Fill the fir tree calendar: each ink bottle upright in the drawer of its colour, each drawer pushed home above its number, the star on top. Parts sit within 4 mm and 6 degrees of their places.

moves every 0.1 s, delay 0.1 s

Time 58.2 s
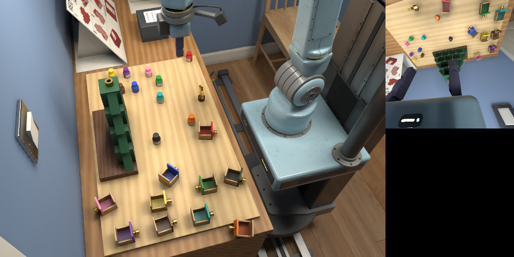C553 R487632405500600500526500403072e566578429

hold
R500502500
R500509500e500509500
R500518500e500518500
R500523500e500522500
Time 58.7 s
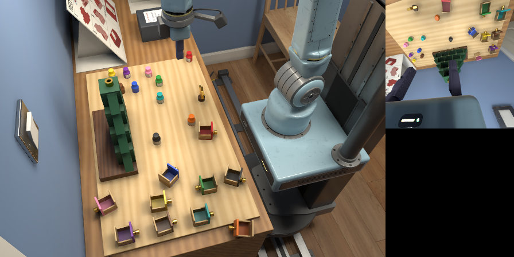C553 R487636405500600500526500404072e566581429

R500525500e500521500
R500524500e500520500
R500520500e500520500
R500519500e500520500
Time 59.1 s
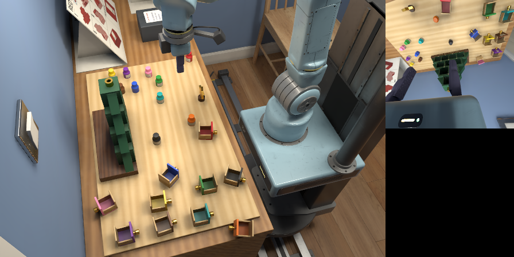C553 R487646405500600500526500403072e566591429

R500515500e500520500
R500509500e500515500
hold
hold
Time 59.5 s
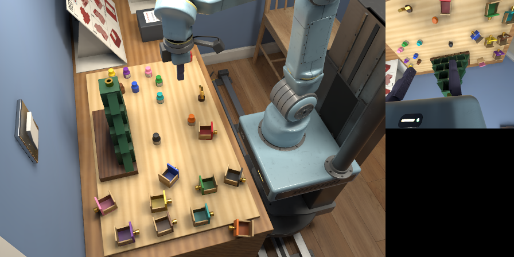C553 R487650405500600500526500403072e566597429

hold
hold
R496509499500500500460
R492519497500500501460
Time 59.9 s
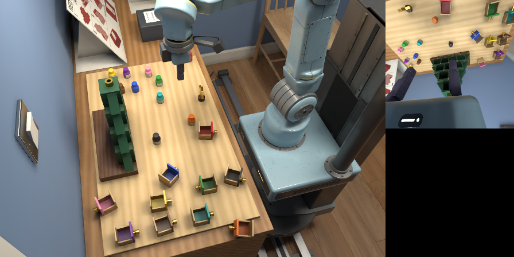C553 R486652405499600500526500404069e565596429

R486533495500501502460
R481544494499501503469
R478550493499501504500
R478551493499501505500
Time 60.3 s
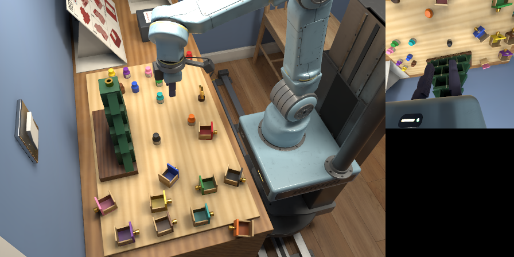C553 R477672402495600499525500403028e558598425

R479551493499501505500
R479550493499502505500
R481549494499502505500
R484545495499501504500
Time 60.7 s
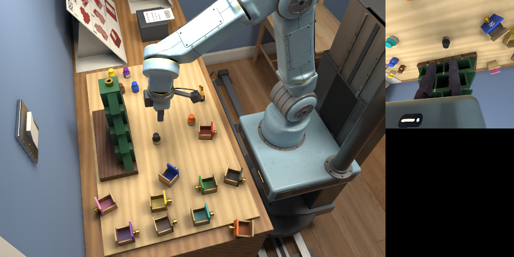C553 R469694400488599497523500403028e545601420

R490533497
R495521498
R498509499500500501500
R499503500
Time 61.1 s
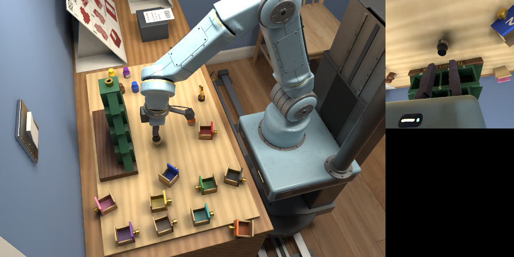C553 R467701399487599497523500403028e539604418

hold
hold
R501505501
R501510501
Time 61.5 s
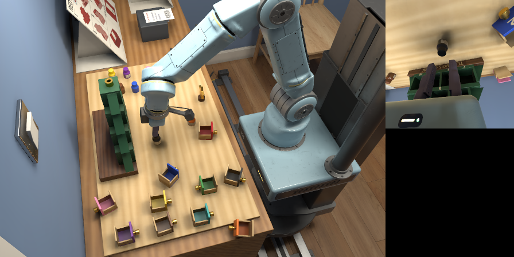C553 R467702399486599497523500403028e539604418

R501517501
R500521501
R500517500
R500510500500500500494
